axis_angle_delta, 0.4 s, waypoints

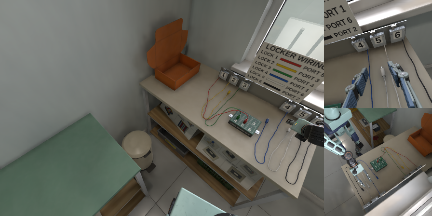R 683 -249 866, 72 -14 -68, -23 -97 -5, 58. Base. Camera -13 171 1539, 55 29 -78, 47 -88 0

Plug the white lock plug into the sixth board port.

position: 0.9 -0.7 -3.9; rotation: -0.80 0.05 0.60 3.0
base: 0.0 0.0 0.0
